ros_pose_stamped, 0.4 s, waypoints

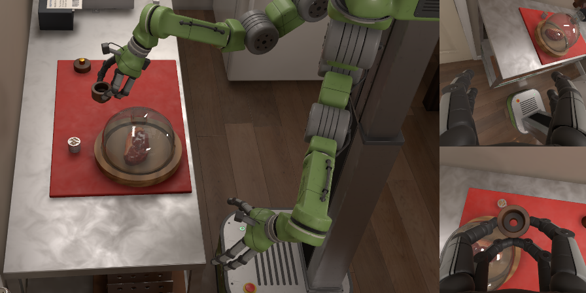R 615 -42 180, 50 11 -86, 22 -98 0, 46, tips 18 -29 146, 18 33 146, -18 5 139, -18 -5 139. L 324 426 169, 52 -44 -73, -30 -90 33, 126, tips 18 74 147, 18 -74 147, -18 -74 147, -18 74 147. Base. Camera 545 1321 1414, -13 -68 -72, -99 8 10
right_pose: {position: {x: 0.6155, y: -0.0420, z: 0.1803}, orientation: {x: -0.958, y: -0.107, z: -0.263, w: 0.027}}
right_gripper: {position: 0.0459}
right_thumb: {thumb_x: 0.0185, thumb_y: -0.0291, thumb_z: 0.1459}
right_index: {index_x: 0.0184, index_y: 0.0328, index_z: 0.1460}
right_middle: {middle_x: -0.0184, middle_y: 0.0048, middle_z: 0.1391}
right_ring: {ring_x: -0.0184, ring_y: -0.0048, ring_z: 0.1392}
left_pose: {position: {x: 0.3241, y: 0.4264, z: 0.1692}, orientation: {x: 0.926, y: -0.092, z: 0.301, w: 0.209}}
left_gripper: {position: 0.1261}
left_thumb: {thumb_x: 0.0184, thumb_y: 0.0740, thumb_z: 0.1466}
left_index: {index_x: 0.0184, index_y: -0.0741, index_z: 0.1465}
left_middle: {middle_x: -0.0184, middle_y: -0.0741, middle_z: 0.1465}
left_ring: {ring_x: -0.0184, ring_y: 0.0741, ring_z: 0.1465}
base: {forward: 0.0000, left: 0.0000, turn_left: 0.000}

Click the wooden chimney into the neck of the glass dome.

right_pose: {position: {x: 0.5487, y: 0.0073, z: 0.2264}, orientation: {x: -0.958, y: -0.120, z: -0.257, w: 0.031}}
right_gripper: {position: 0.0314}
right_thumb: {thumb_x: 0.0184, thumb_y: 0.0109, thumb_z: 0.1271}
right_index: {index_x: 0.0184, index_y: -0.0224, index_z: 0.1161}
right_middle: {middle_x: -0.0184, middle_y: -0.0207, middle_z: 0.1223}
right_ring: {ring_x: -0.0184, ring_y: 0.0208, ring_z: 0.1224}
left_pose: {position: {x: 0.3240, y: 0.4264, z: 0.1692}, orientation: {x: 0.926, y: -0.092, z: 0.301, w: 0.208}}
base: {forward: 0.0000, left: -0.0001, turn_left: 0.000}
